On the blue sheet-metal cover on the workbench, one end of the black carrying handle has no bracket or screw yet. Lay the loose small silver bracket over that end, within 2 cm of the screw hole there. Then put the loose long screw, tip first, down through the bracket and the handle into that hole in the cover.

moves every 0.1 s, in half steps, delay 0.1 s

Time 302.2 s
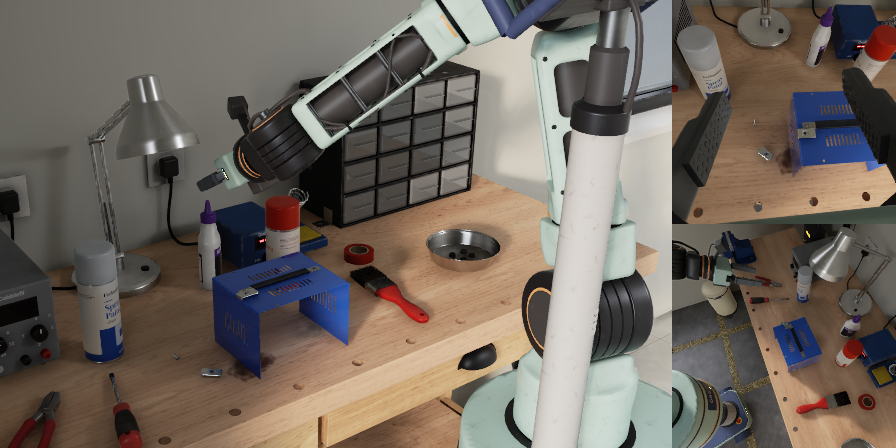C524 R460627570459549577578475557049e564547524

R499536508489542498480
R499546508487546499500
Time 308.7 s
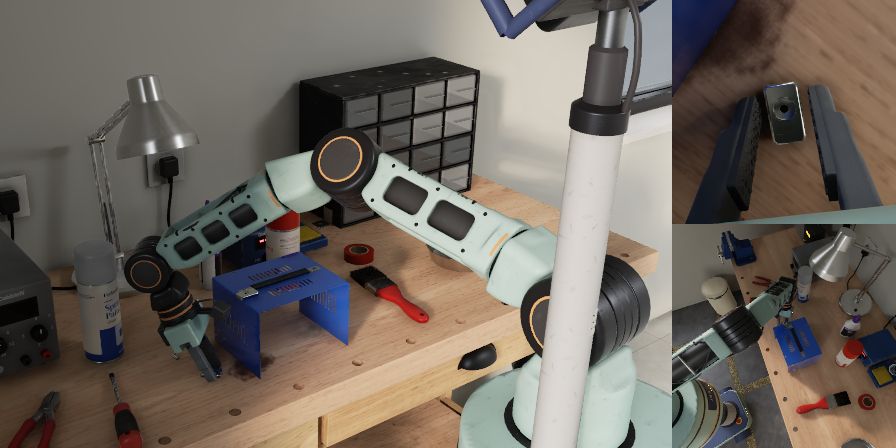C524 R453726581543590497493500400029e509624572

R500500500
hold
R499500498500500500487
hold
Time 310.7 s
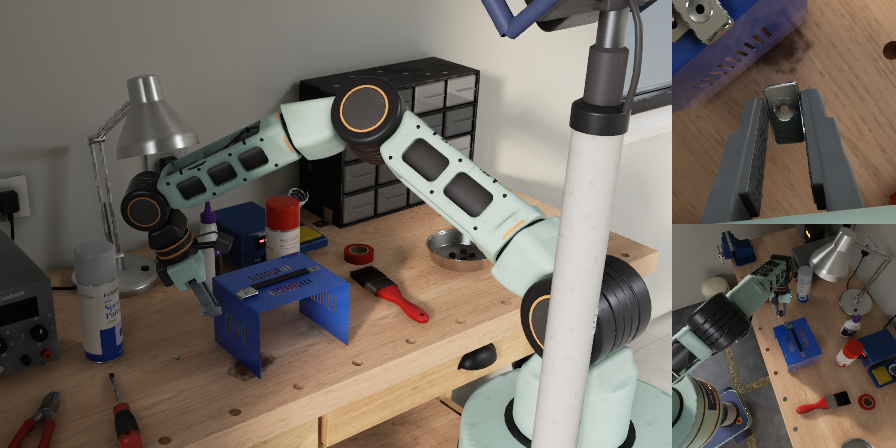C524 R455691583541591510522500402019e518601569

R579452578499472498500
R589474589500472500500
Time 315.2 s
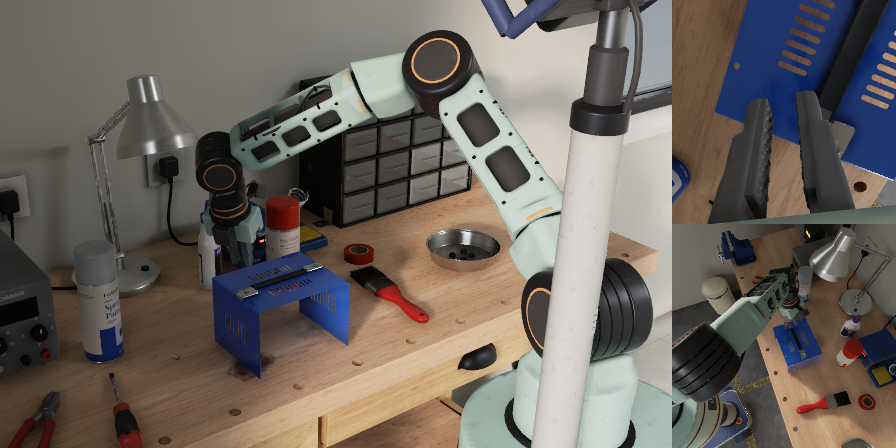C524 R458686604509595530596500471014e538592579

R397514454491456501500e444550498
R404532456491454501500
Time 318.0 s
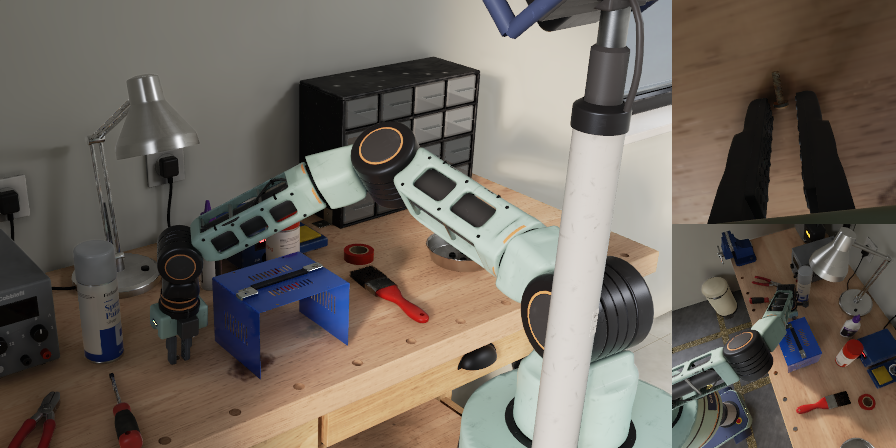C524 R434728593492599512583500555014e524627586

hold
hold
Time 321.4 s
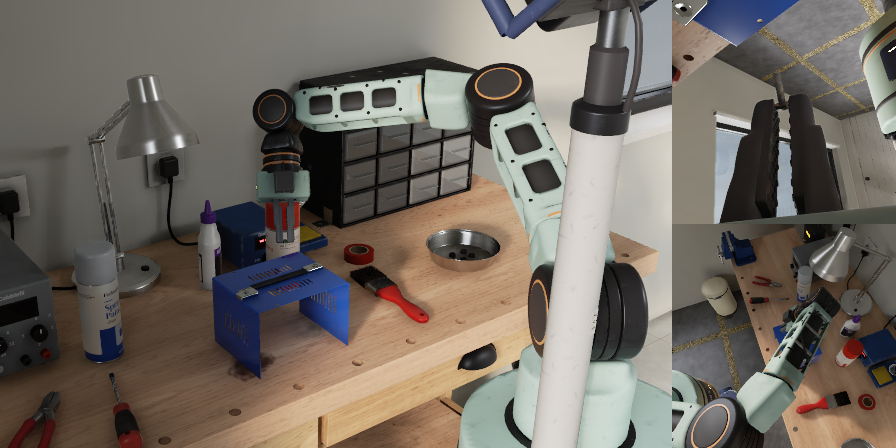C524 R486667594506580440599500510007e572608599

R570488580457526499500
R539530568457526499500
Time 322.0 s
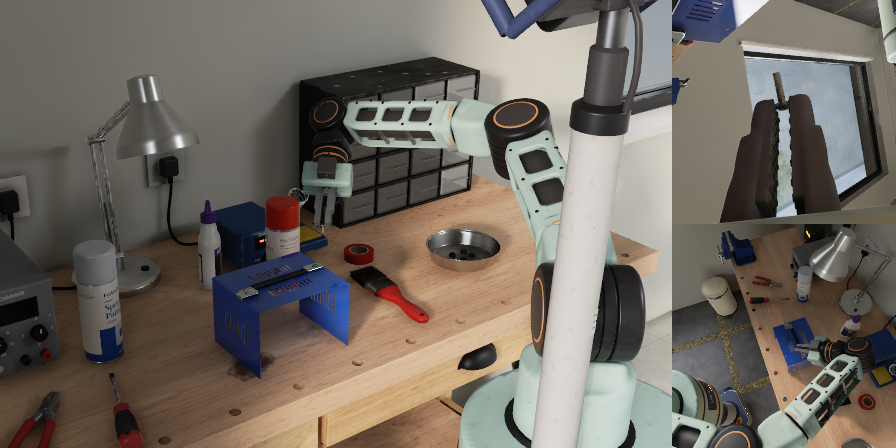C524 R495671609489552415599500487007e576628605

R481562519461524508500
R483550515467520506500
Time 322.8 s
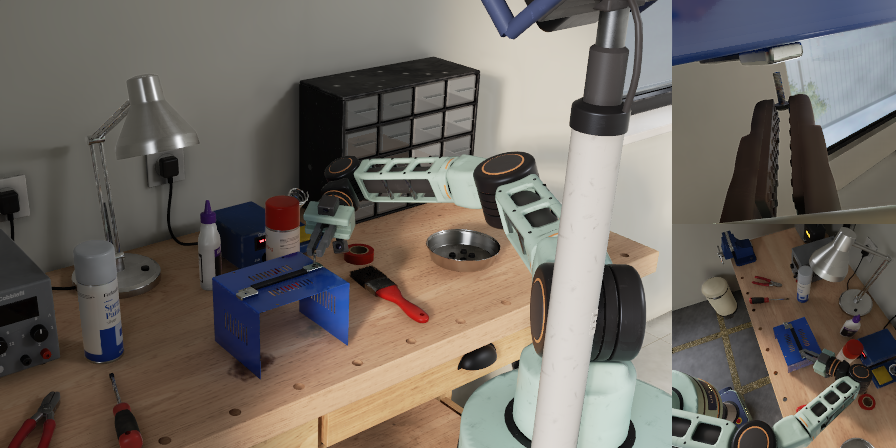C524 R491683613473528408596500472007e575645606

hold
hold
R502496499
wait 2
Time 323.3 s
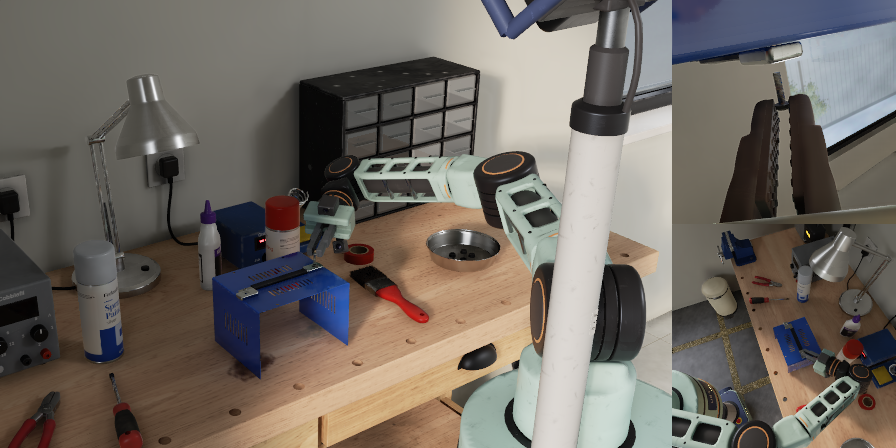C524 R491683613473528408596500472007e576645606

hold
hold
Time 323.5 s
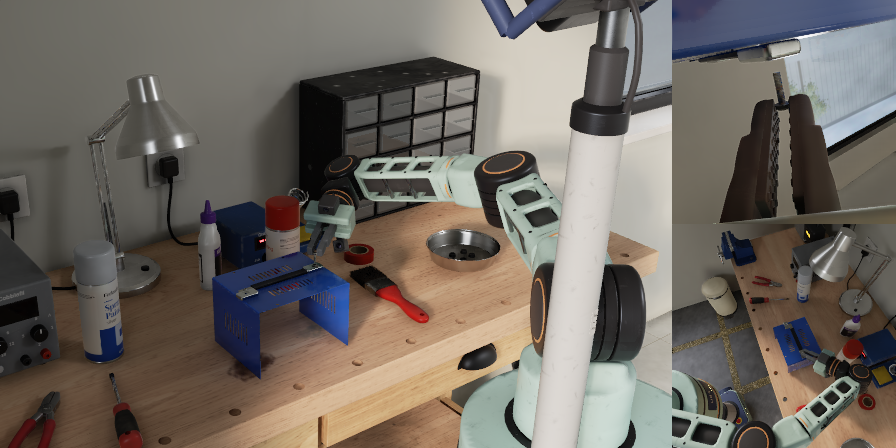C524 R492683613473528408596500472007e576645606

R498504501
R498510501
hold
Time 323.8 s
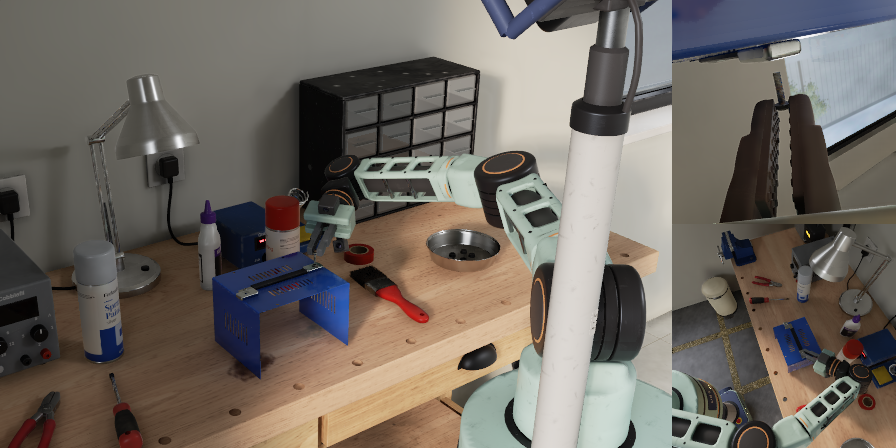C524 R491684613473528408596500472007e575645606

hold
R500500500
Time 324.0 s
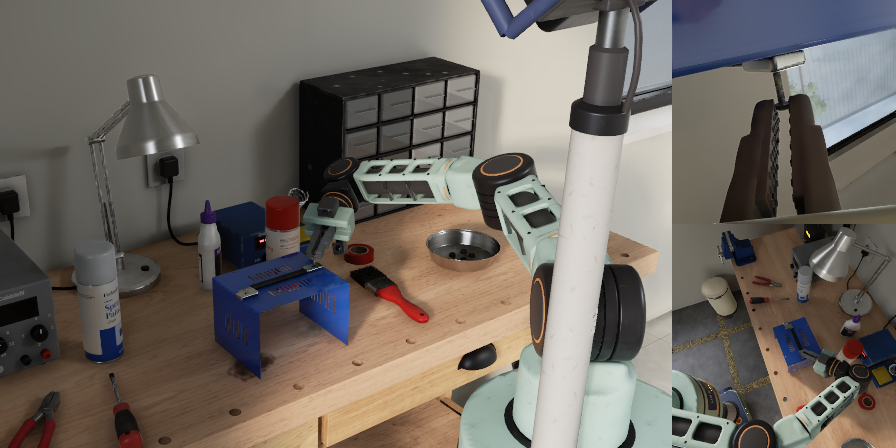C524 R491684613473528408596500472007e575645606

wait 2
R499504498
R499506498
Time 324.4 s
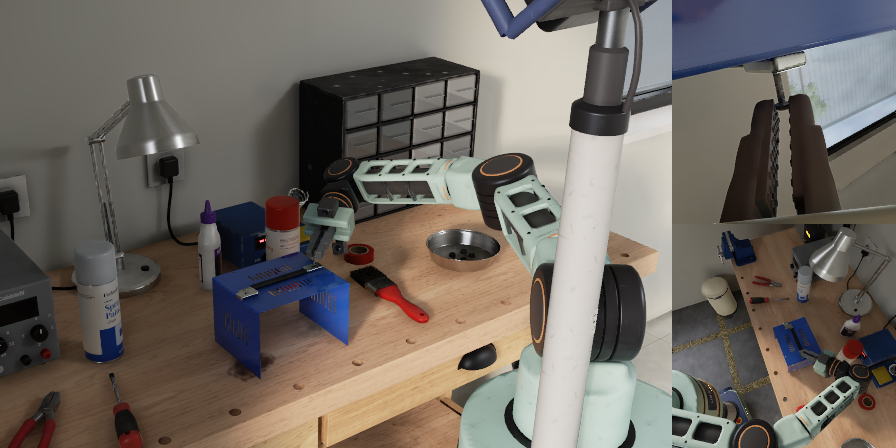C524 R491684613473528408596500472007e575646606

hold
hold
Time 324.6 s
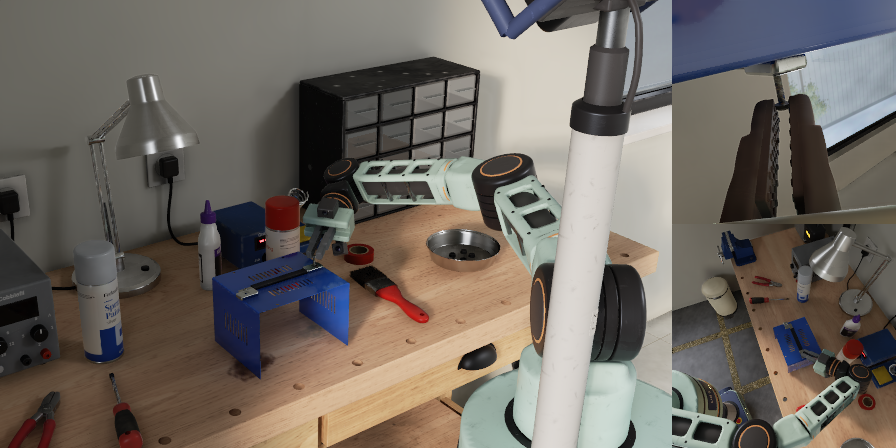C524 R491685613473528408596500472007e574646606

R502500499
hold
hold
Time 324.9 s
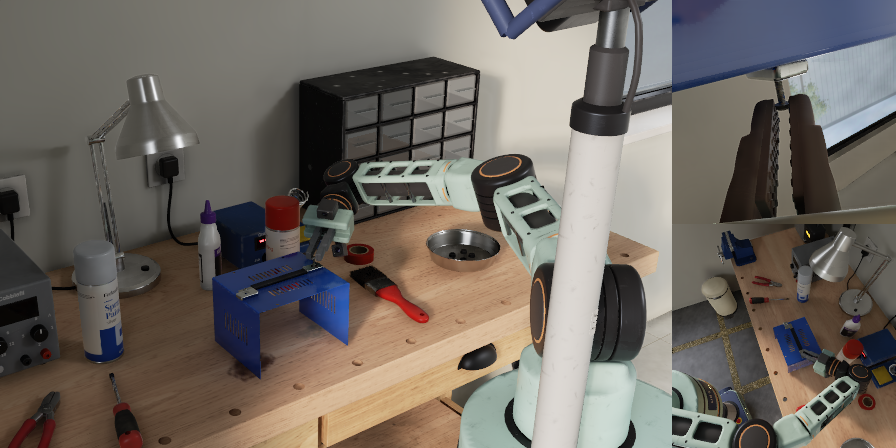C524 R491685613473528408596500472007e575646606

R500500500
R500502500
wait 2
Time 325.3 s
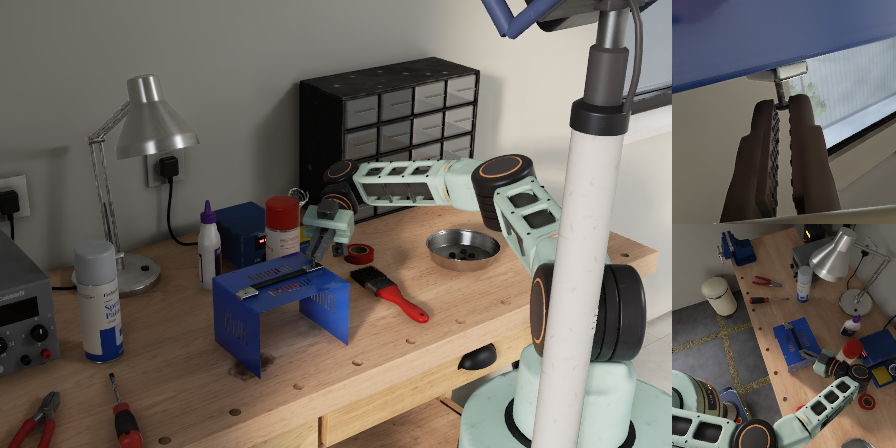C524 R491686613473528408596500472007e574646606

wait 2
R503500500
hold
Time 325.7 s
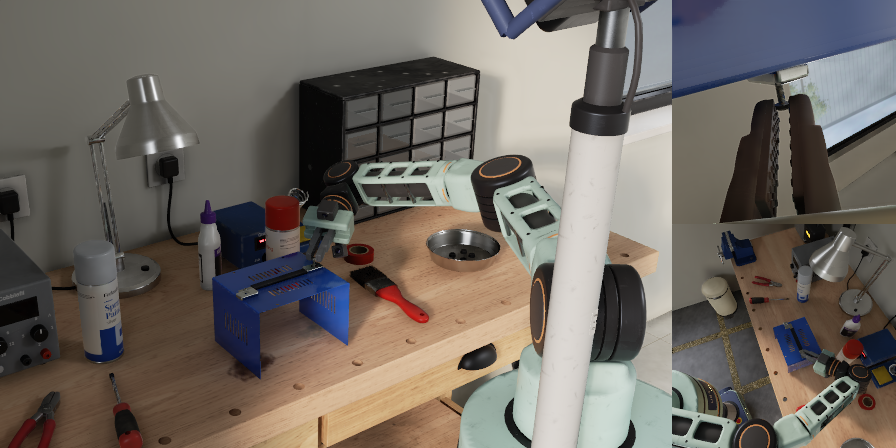C524 R491686613473528408596500472007e574646606

hold
hold
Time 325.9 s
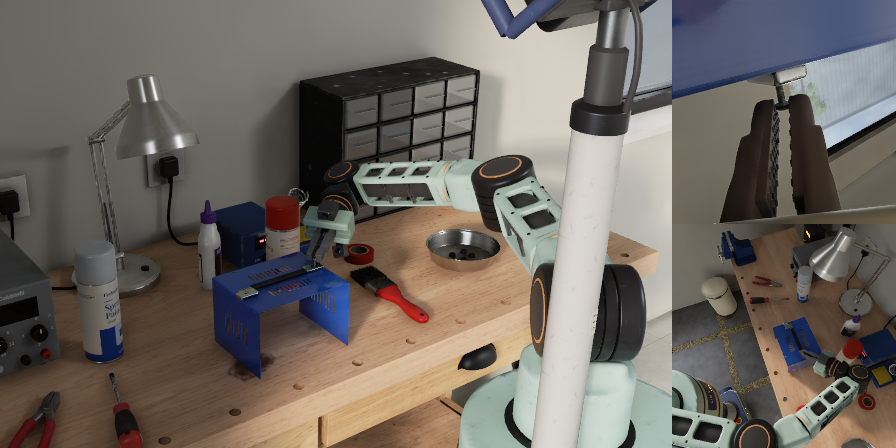C524 R491686613473528408596500472007e575646606

hold
R499502498
R499504498
R499508498
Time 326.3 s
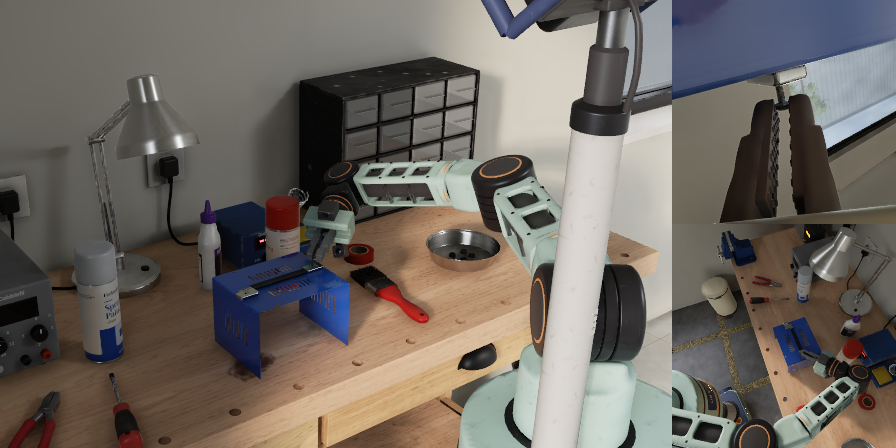C524 R491686613473528408596500472007e574647606

hold
R500504500
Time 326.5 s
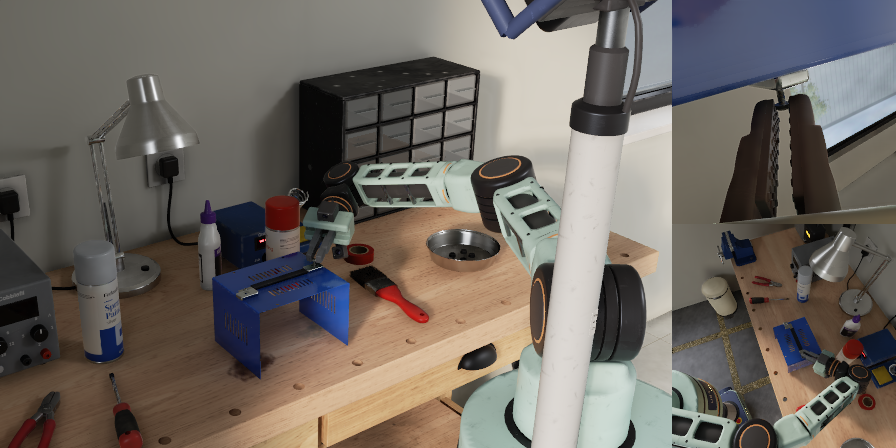C524 R491687613473528408596500472007e574647606

hold
hold
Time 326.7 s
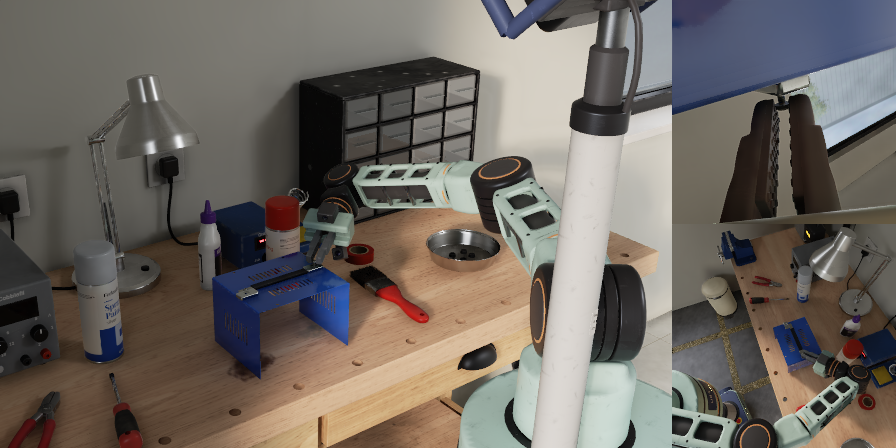C524 R491687613473528408596500472007e574647606

R502500499
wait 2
R500500500
R500502500500500500506
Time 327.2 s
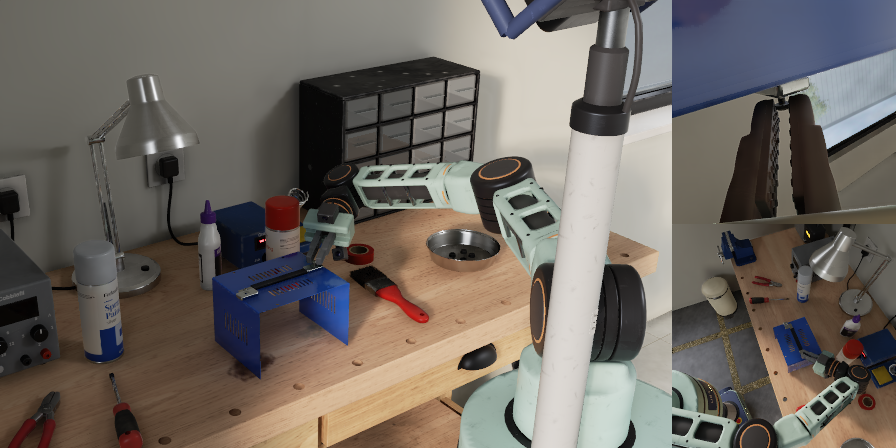C524 R491687613473528408596500472007e574647606

hold
hold
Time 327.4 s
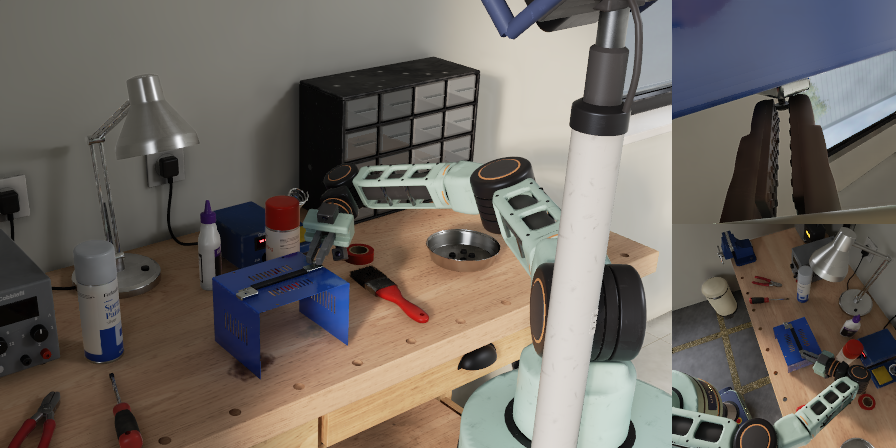C524 R491688613473528408596500472007e574647606

hold
hold
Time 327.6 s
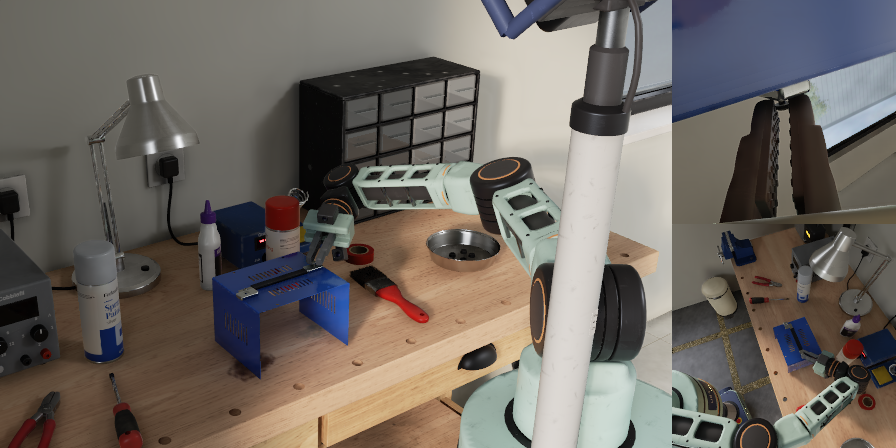C524 R491688613473528408596500472013e574647606

hold
hold
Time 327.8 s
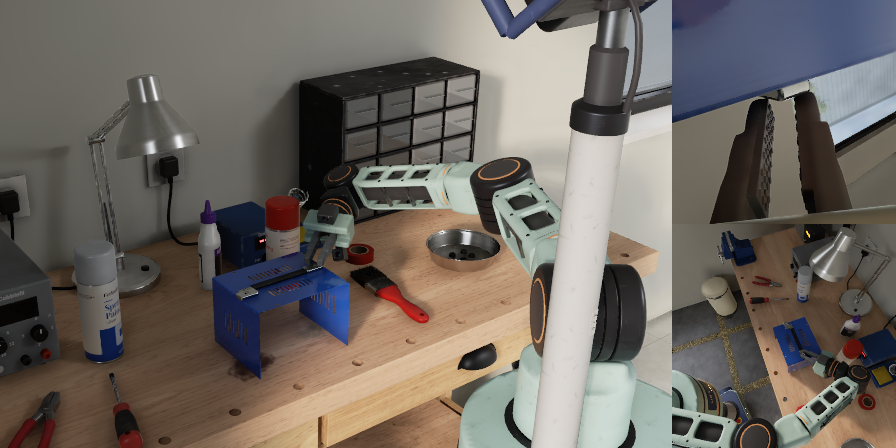C524 R491688613473528408596500472013e574647606

R500492500
R500486500500500500527
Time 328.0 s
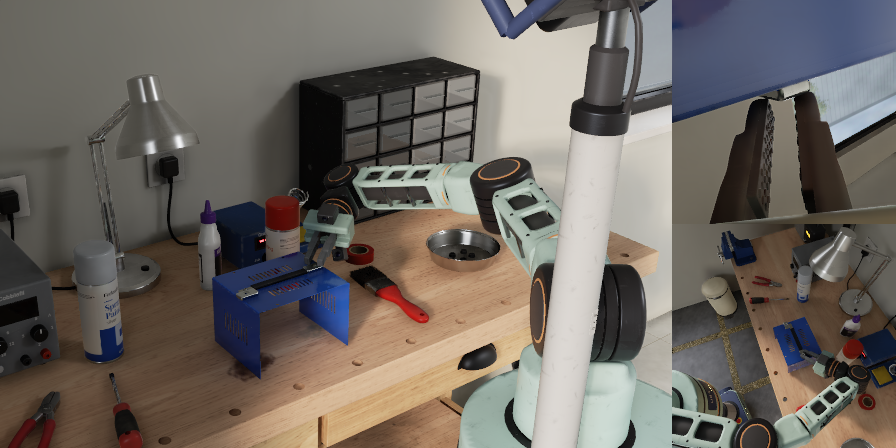C524 R491688613473528408596500472013e574647606

R502476506
R505468511
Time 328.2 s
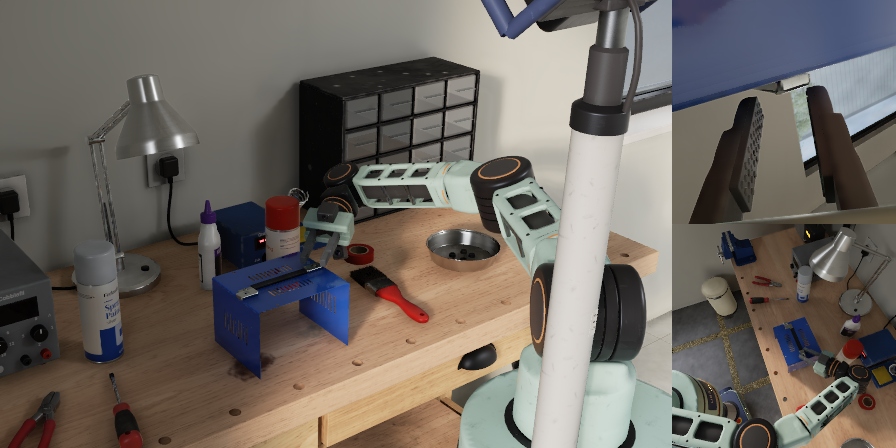C524 R491686613473528408596500472040e574646606

R506454523
R510442530
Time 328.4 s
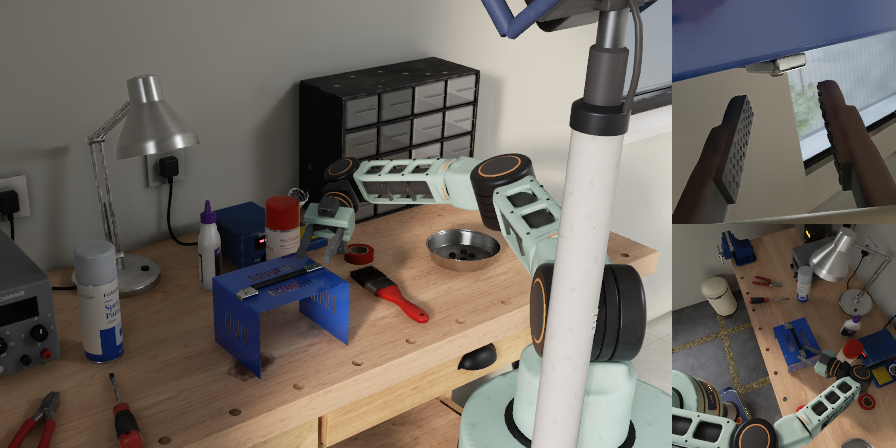C524 R492683615473528408596500472040e574645606

R511440532
R510446527
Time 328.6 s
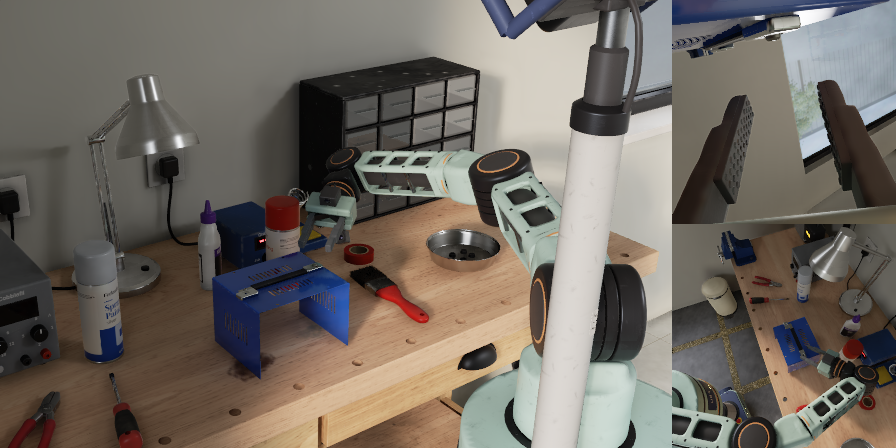C524 R493677618473528408596500472040e572643606

R507458520
R503470515
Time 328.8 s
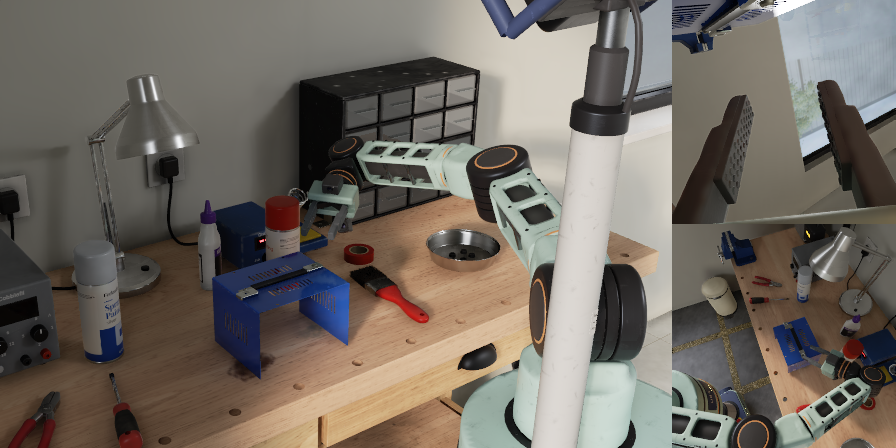C524 R493673620473528408596500471040e571641606

R503484508
hold
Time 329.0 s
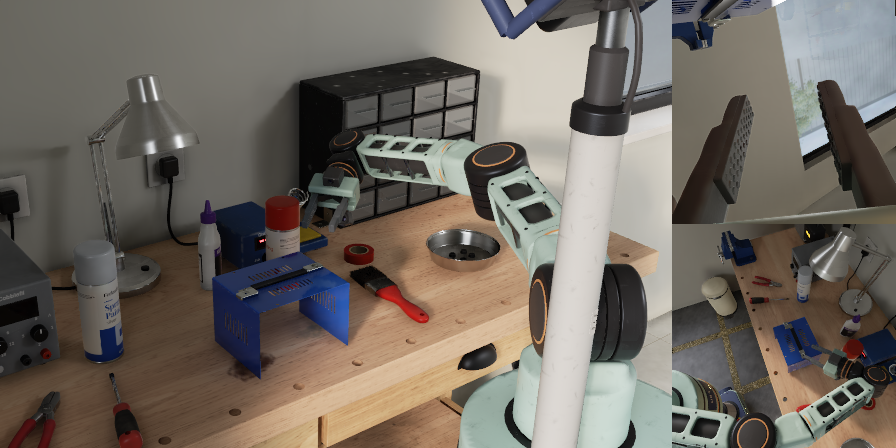C524 R494672621473528408596500472040e570641606

hold
hold
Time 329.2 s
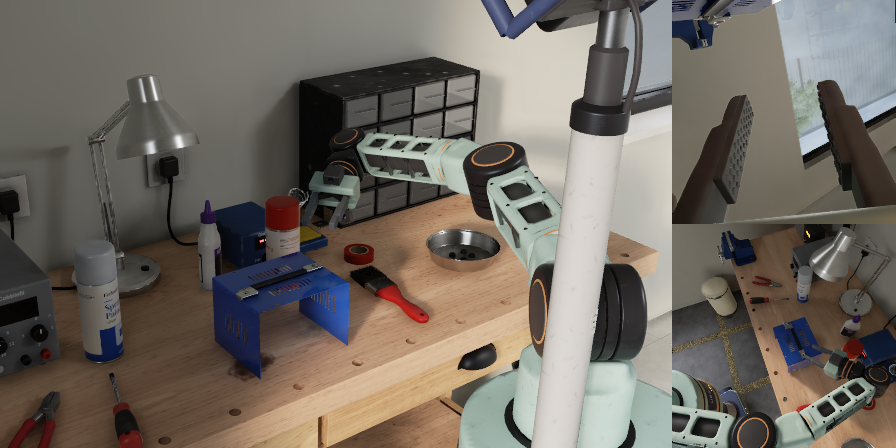C524 R494671621473528408596500472040e570641606

hold
hold
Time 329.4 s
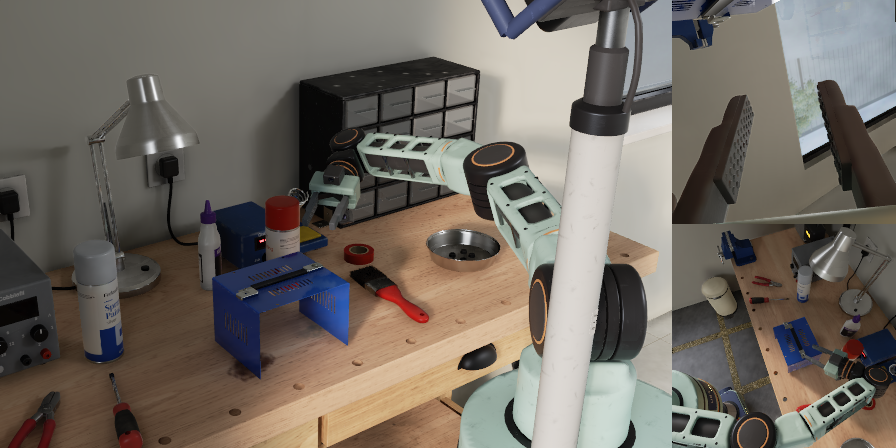C524 R494672621473528408596500472040e570641606

hold
hold
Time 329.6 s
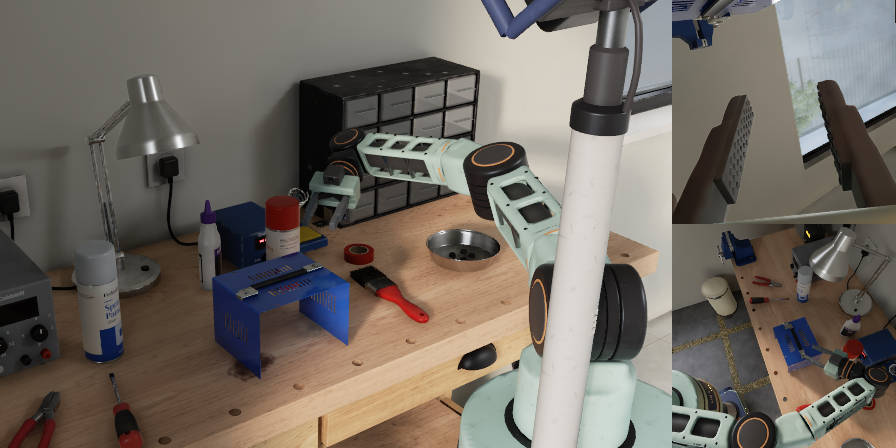C524 R494672621473528408596500472040e570641606

hold
hold
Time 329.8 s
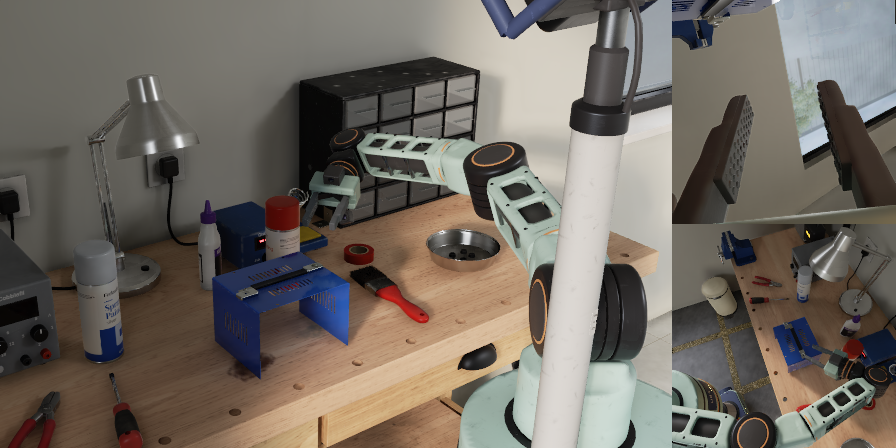C524 R494672621473528408596500472040e570641606

done
